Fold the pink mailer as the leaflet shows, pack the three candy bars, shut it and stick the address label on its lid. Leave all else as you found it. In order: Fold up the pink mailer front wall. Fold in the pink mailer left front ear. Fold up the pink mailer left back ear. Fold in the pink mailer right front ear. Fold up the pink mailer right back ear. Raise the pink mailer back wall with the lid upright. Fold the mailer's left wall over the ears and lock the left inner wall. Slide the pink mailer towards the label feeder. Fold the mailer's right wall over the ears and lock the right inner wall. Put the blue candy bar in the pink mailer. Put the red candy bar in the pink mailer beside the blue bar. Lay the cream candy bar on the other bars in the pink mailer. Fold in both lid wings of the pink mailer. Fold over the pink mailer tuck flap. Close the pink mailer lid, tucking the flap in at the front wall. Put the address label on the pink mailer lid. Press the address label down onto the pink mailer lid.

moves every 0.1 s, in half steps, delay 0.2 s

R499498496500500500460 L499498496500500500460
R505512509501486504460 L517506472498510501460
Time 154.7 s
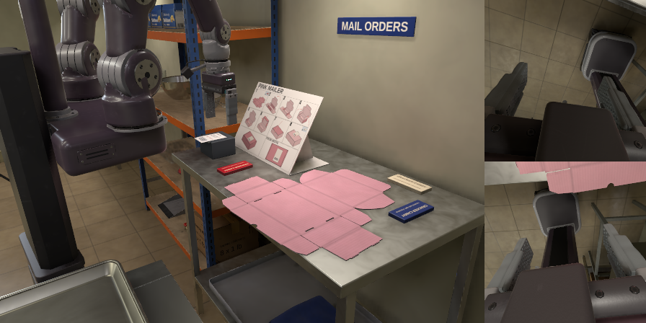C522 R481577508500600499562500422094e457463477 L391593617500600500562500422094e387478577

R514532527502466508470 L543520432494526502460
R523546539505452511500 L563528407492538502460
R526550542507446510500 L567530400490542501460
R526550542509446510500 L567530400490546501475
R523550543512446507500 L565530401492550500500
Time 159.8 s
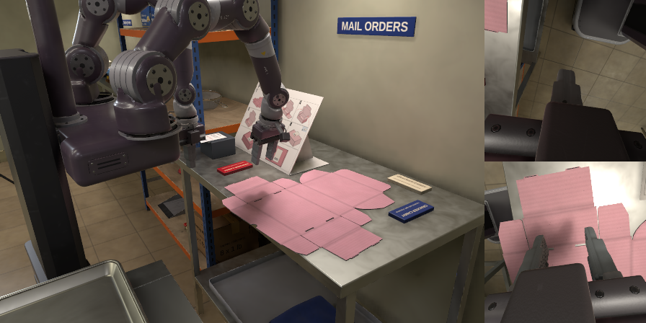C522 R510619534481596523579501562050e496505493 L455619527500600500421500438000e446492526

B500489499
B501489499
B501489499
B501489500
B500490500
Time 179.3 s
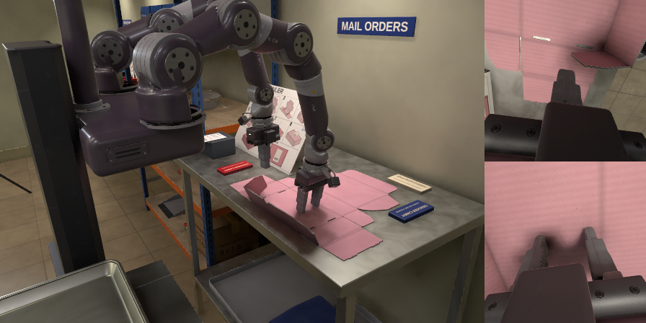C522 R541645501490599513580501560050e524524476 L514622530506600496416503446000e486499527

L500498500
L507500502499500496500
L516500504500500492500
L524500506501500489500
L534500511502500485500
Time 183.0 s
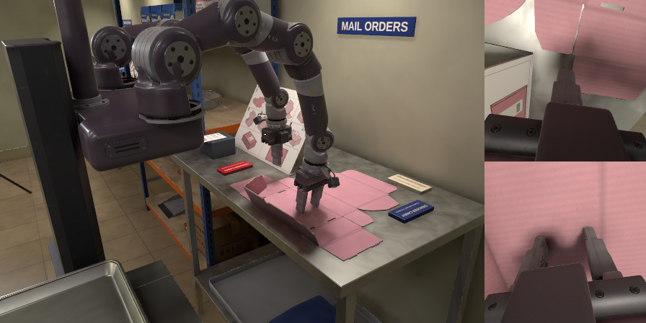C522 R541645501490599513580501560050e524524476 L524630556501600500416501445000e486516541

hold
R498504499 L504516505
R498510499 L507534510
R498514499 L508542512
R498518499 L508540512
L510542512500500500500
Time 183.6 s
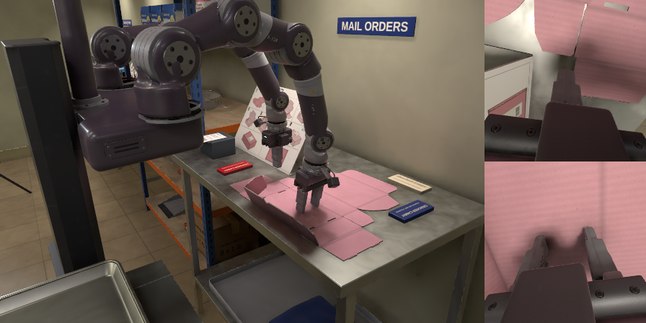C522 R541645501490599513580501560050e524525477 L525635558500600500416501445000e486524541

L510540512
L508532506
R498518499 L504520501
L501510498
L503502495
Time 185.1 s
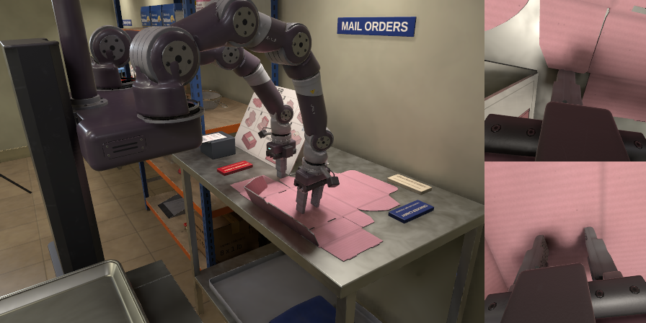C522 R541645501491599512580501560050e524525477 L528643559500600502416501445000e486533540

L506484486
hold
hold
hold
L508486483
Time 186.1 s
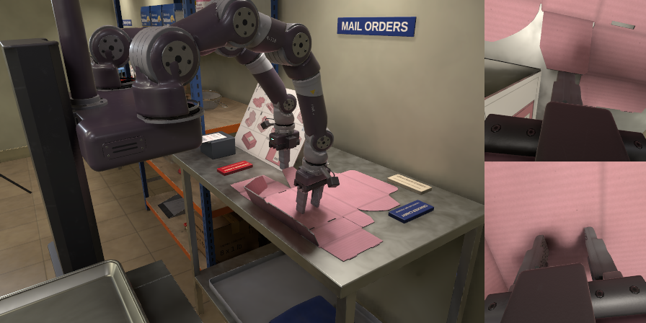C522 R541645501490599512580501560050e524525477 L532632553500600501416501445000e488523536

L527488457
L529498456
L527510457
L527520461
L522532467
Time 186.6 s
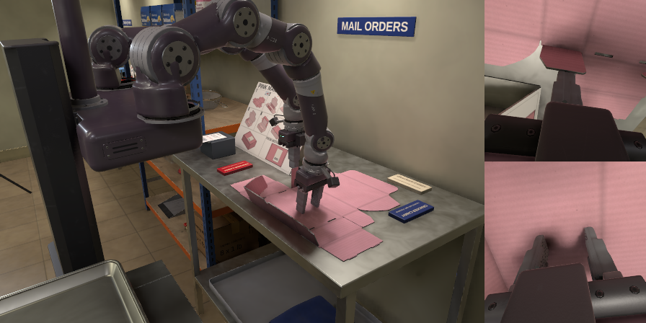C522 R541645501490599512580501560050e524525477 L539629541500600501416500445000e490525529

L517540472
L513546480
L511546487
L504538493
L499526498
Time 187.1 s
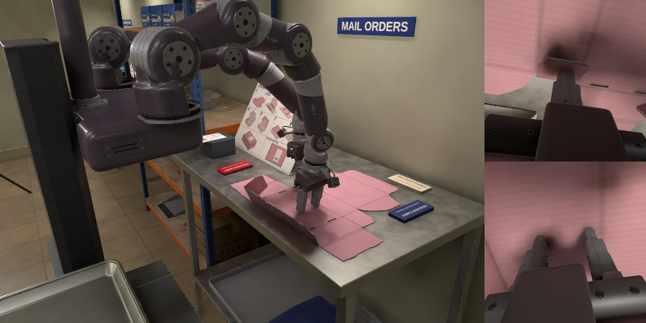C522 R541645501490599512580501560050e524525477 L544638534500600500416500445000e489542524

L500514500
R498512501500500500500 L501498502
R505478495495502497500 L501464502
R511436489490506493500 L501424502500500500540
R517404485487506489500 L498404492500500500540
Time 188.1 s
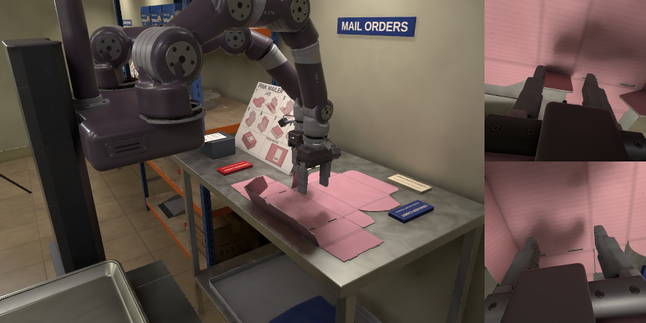C522 R543625494499600501583501555075e521502475 L542626527501600500416501445050e492520519

R461498405 L475566457
R457498406 L487578483
R457496406 L495558497
R457496406 L496530501
R456496404 L498514501
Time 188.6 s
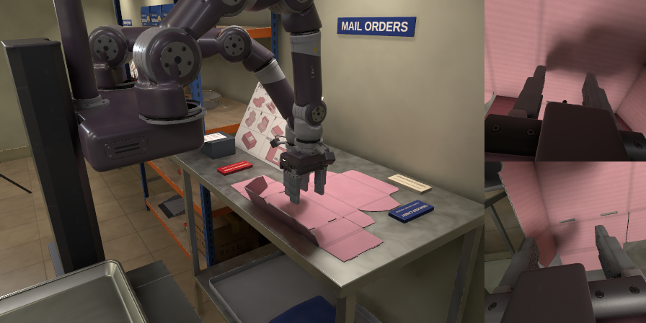C522 R534622470499600500583500555075e524496463 L536641515500600500416500445050e492531513

R457500406 L498512501
R461508413 L498510501
R467522426 L496512501
R476554451 L496514501
R487576475
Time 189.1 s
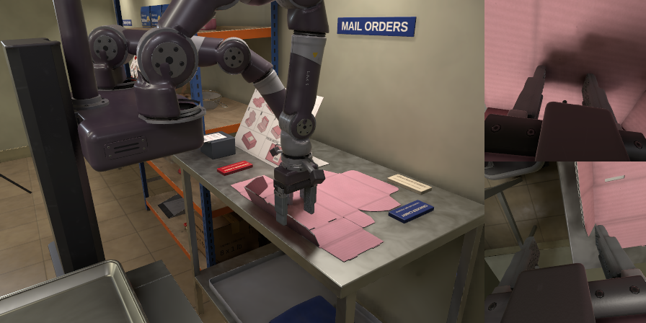C522 R524623446499600501583500555075e528497445 L536644515501600500416501445050e491534513

R493556490
hold
Re519504507
Re519504507
hold
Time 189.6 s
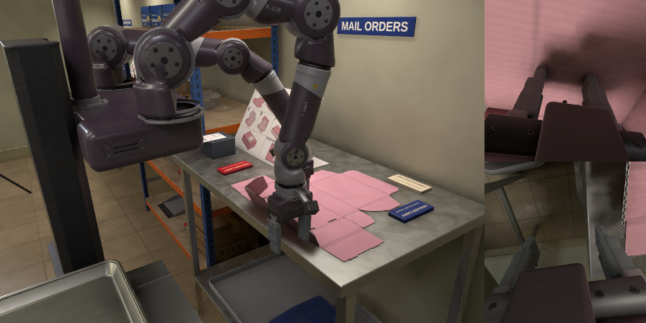C522 R521635441499600500584501555075e532509442 L536644515500600500416500445050e491534513

hold
R518506512504500493500
R536512523509502487500
R543510527507502490500
R543502527502500493500
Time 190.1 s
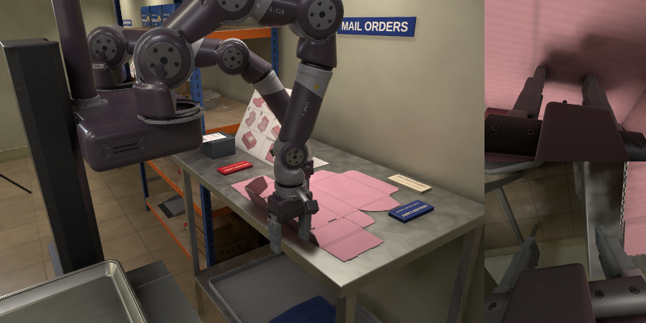C522 R524636442503600502584497555075e533510443 L536644515500600500416501445050e491534513

R538500531
R531500537
R522500542
R515498546502500499500
R503498547
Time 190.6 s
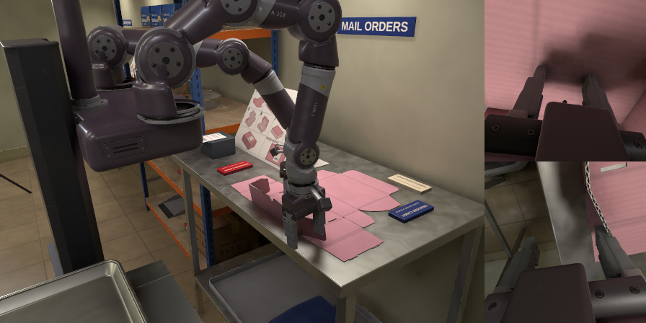C522 R533637451507600504584492554075e533510450 L536644515500600500416500445050e491534513

R495500547500500500480
R484500546
R476498546
R471494545
R471494545500500500471
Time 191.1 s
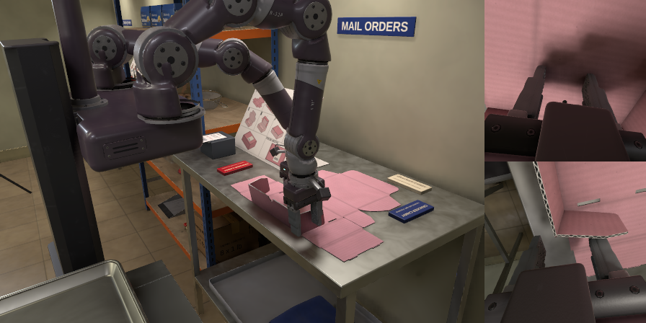C522 R533637463507600504584492554055e529510462 L536644515500600500416500445050e491534513

R477496544
R482498540
R491498527
hold
hold
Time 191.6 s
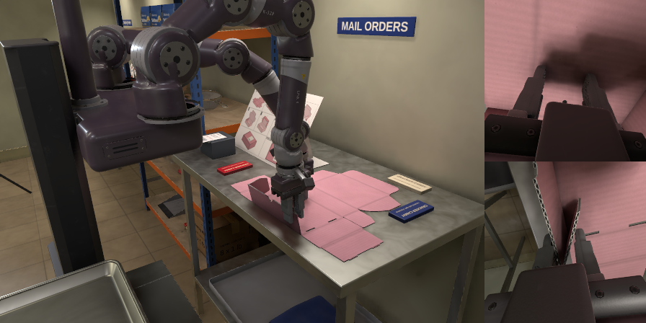C522 R527636473507600503584492554026e523509472 L536644515500600500416500445050e491534513

R500500500502500501490
R500500500502500499490
R500498500500500500491
hold
hold
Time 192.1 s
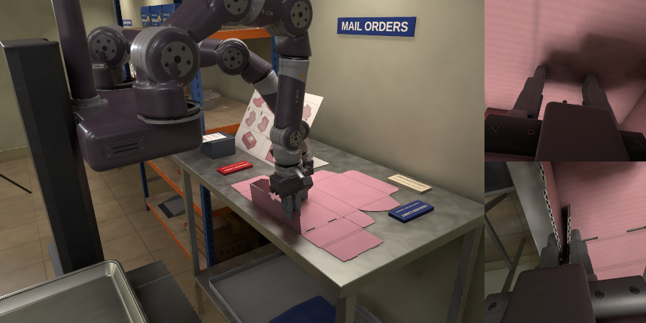C522 R527636474507600505584492554016e523509471 L536644515500600500416500445050e491534513

hold
hold
hold
R500500500500498500529
hold
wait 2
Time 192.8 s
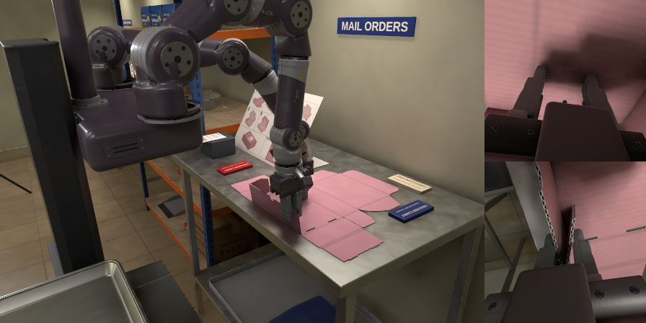C522 R527636474507600504584492554041e523509471 L536644515500600500416500445050e491534513

R498492501
R499456498
R505422496500500500490
R527428494499500502460
R550454492497500505500
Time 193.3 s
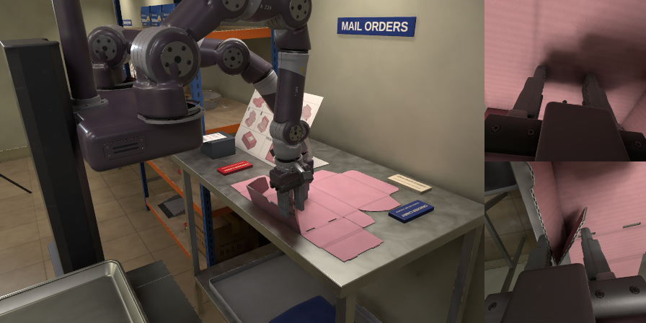C522 R527628473507600505584491554039e522501470 L536644515500600500416500445050e491534513

R552480494
R543494496499500502500
R537500498499500502500
R537500498499500502500
R536502496499500502500
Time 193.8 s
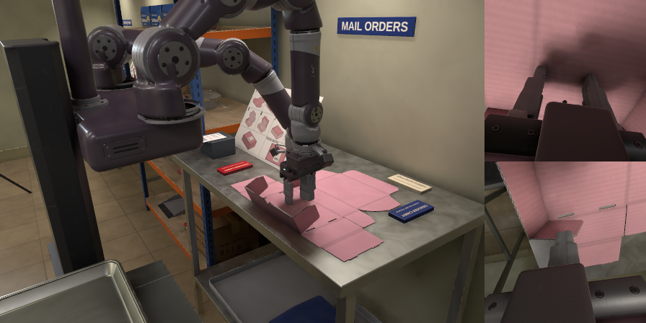C522 R539622472504600503584495555000e526496465 L536644515501600500416501445050e491534513

R545502496499500502500
R569504495499500504500
R588510494497500505500
R594520494497500505500
R591532497
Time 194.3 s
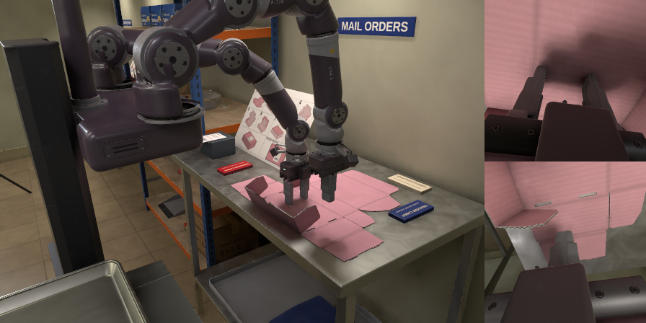C522 R554623471500600501584499555000e532501461 L536644515501600500416501445050e491534513

R586546503
R583556506
R581560508499500498500e522604496
R566552506
R534530503
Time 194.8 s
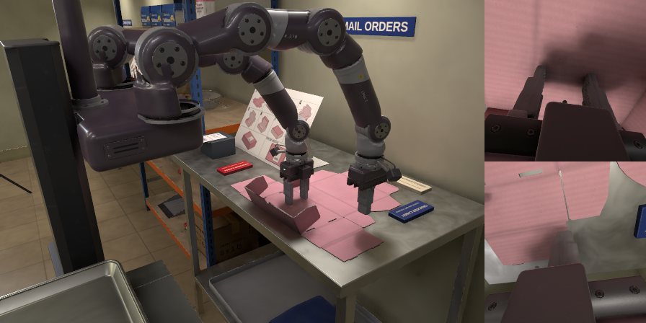C522 R578636472498600500584502555000e539523458 L536644515501600500416501445050e491534513

R511508503
hold
hold
hold
hold
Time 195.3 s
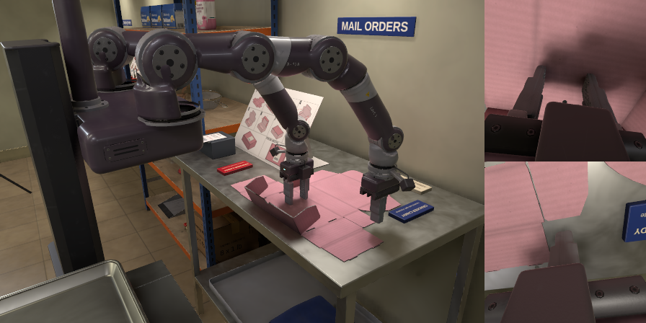C522 R582640472499600500584501555000e539530457 L536644515500600500416500445050e491534513

R501500504
hold
hold
hold
R498518501
R498536501
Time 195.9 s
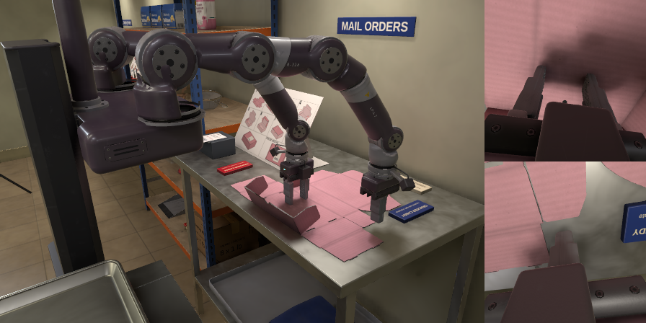C522 R583640472499600500584501555000e539531457 L536644515500600500416500445050e491534513

R497534503
R499520502
R499510502
R499504502
R493504512
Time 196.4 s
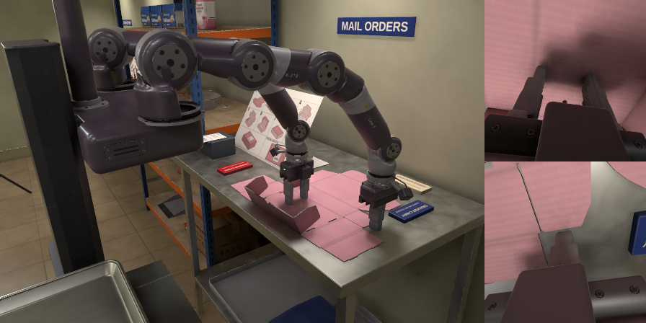C522 R582646473499600500584501555000e538538457 L536644515501600500416501445050e491534513

R487504520
R488504518
R489502513
R489496511501500502500
R489488511
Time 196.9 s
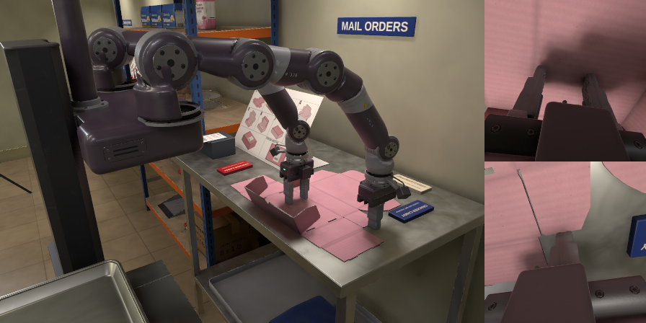C522 R582646474500600499584500554000e538537459 L536644515500600501416501445050e492534513

R488482510
R490480509
R488478510
R488476510
R490484509
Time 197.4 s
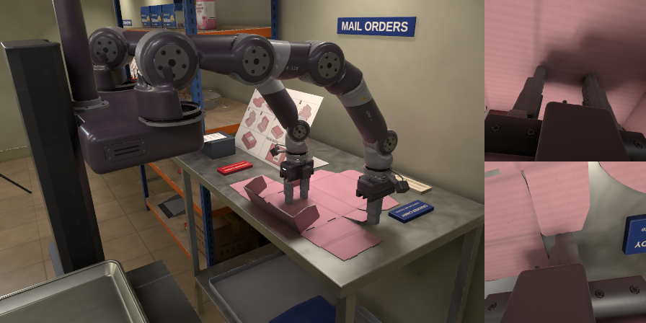C522 R581642475500600499584501555000e538532460 L536644515500600500416501445050e492534514

hold
hold
hold
R489486511
R483470521
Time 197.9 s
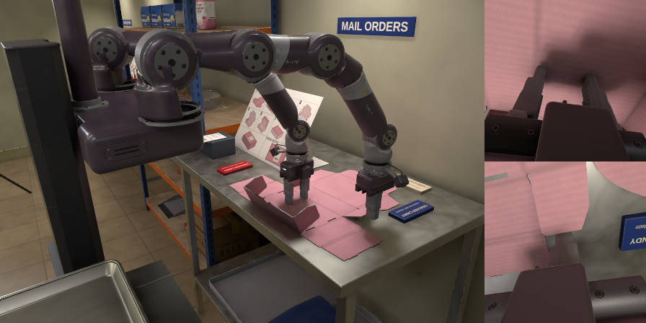C522 R581640476500600499584501555000e538530460 L536644515500600500416501445050e491534513

R475462530
R472464535
R473470539
R472478541
R471488544
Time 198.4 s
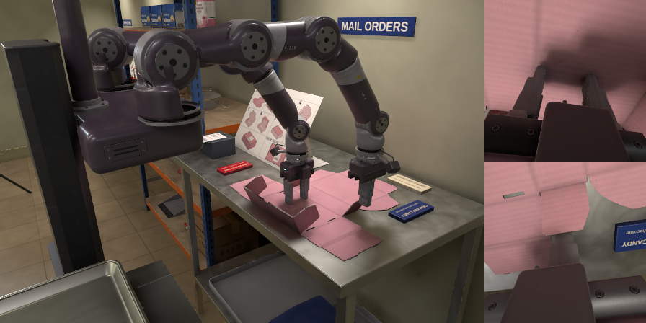C522 R576631483500600499584501555000e536520465 L536644515500600500416501445050e491534513

R471498545
R471510544
R473520539
R478530533
R483538528
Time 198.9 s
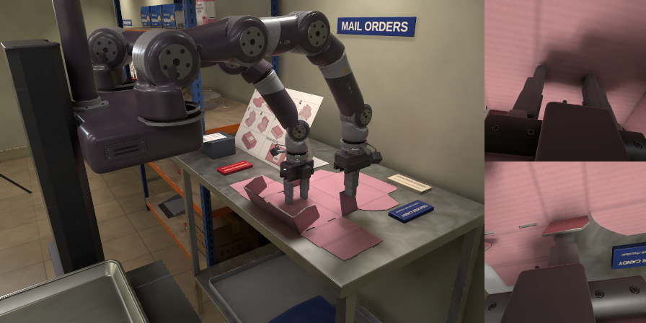C522 R568632494499600499584501555000e532520473 L536644515501600500416501445050e491534513

R485546519
R489546513
R494538508
R499526502
hold
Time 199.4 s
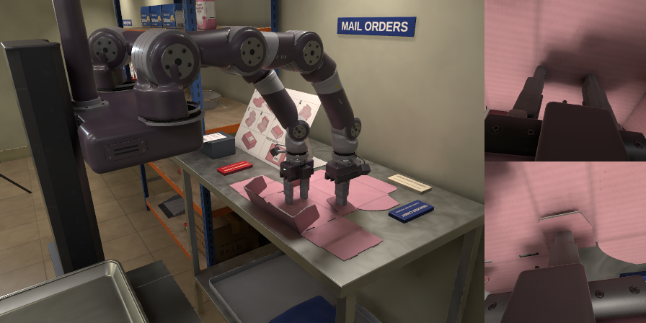C522 R565643499499600499584501555000e530531476 L536644515501600500416501445050e492534513

R499498498 L496510499
R501462498 L495496497
R503418495500500500540 L493482496500500500510
R505400488500500500540 L487476483
R505410480500500500540 L479484469
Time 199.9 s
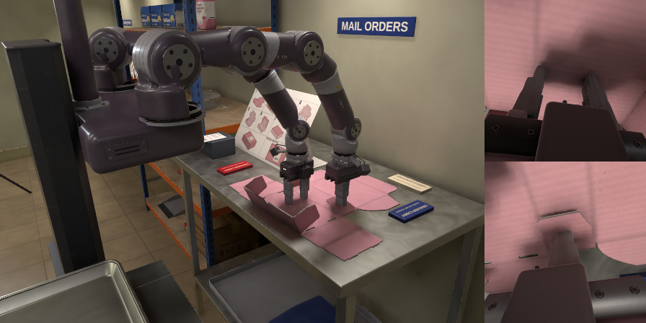C522 R566637499499600499584501555003e530523476 L536643515500600500416500445058e492532513

R504442478498500501540 L474496460
R503474481497500503540 L477502461
R503494482497500505522 L485508475
R506500484497500505500 L493512491
R505500482497500505500 L498514499
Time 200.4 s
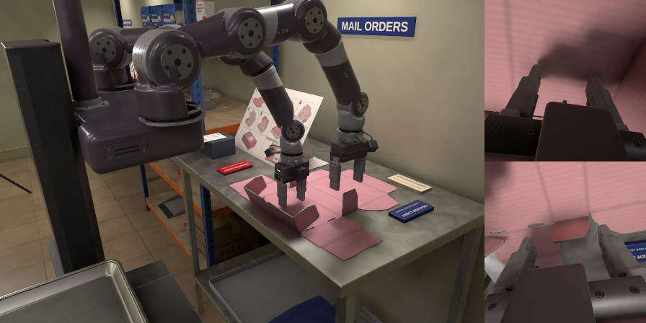C522 R568624494497600499584503555094e531512472 L531642506501600500416501445060e492528507

R503500482497500503500 L498512501
L496510501
R497498497 L496512499
L496514499
hold
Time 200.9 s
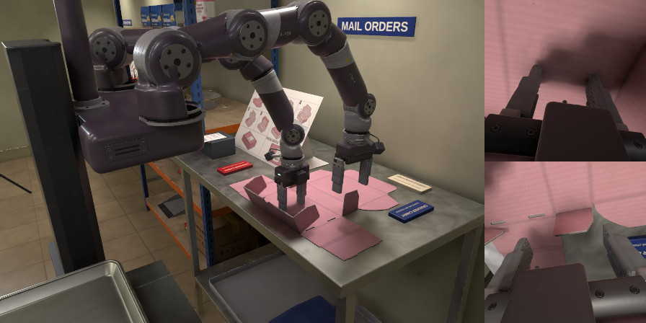C522 R569624491495600497584506555094e532513471 L532644506501600500416501445060e492530507

hold
R501526502
R499554504500498500500
R497566503
R497558503500498500500
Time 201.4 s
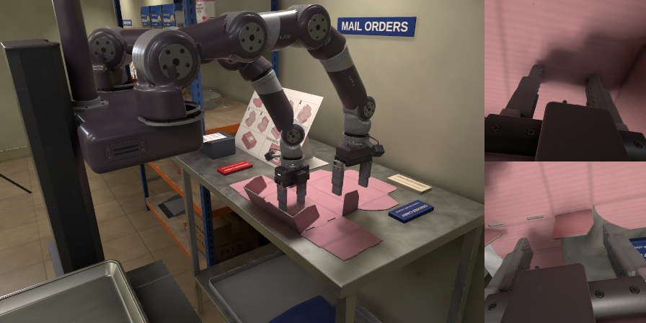C522 R569630491495600496583506555094e533519471 L532644506501600500416501445060e492530507

R491524498
R486488494500500500500
R482468488499500502500
R480468487497500505500
R475474484497500505500
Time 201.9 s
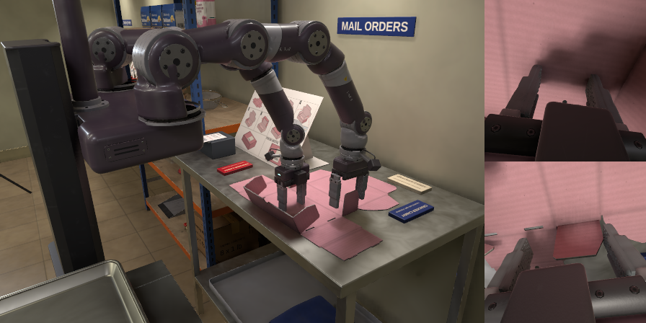C522 R567634490494600496583507556094e533521471 L532644506500600500416500445060e492530507

R472478481495500505500
R467480478496500507500
R462484475494500508500
R459492474494500508500
R458496475494500510500
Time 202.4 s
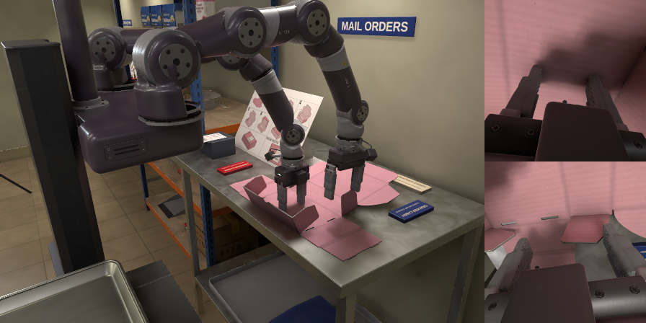C522 R561626487492600495583509556094e532511470 L532644506500600500416500445060e492530507

R457502473494500510500
R456508471493500510500
R456514471
R457520473495500512500
R457526473 L496514501500500500500
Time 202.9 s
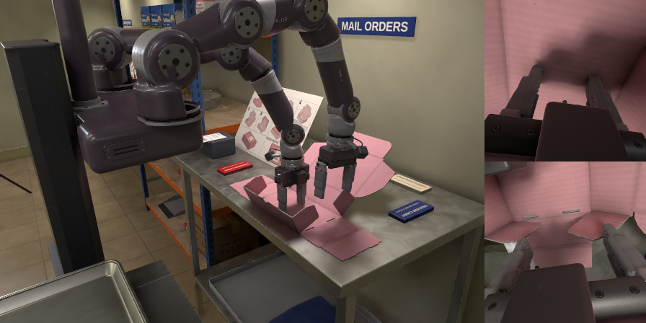C522 R553624481491599493582512556094e531505469 L532644506501600500416501445060e492531507

R462530475494500510474
R474530482497502505500
R490522494501502498500
R501516502505500495500
R502516501504500493500
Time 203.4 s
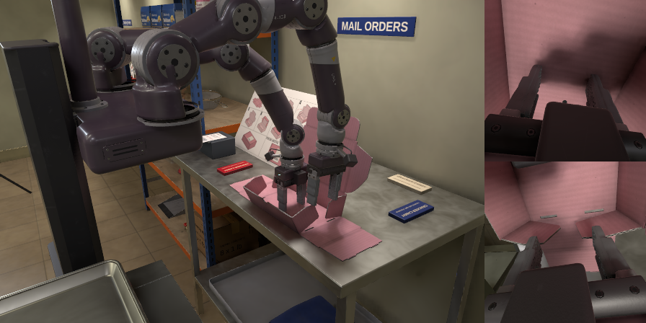C522 R547627477492599494583510555067e530505469 L532644506501600500416501445060e492531507

R502516501506500492500
R501518502507500494500
R500522500503500497500
R498528501498500501476
R496532499
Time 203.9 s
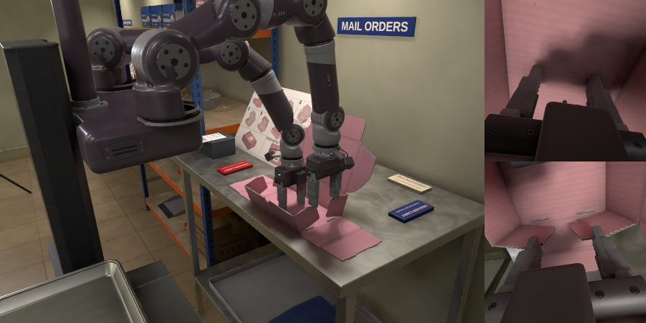C522 R548627478501600501583499556067e530504468 L532644506501600500416501445060e492531507

R498528501 L494506502
R500522500 L486470508
L475426515
L479398521500498500500
L474404526501496502460
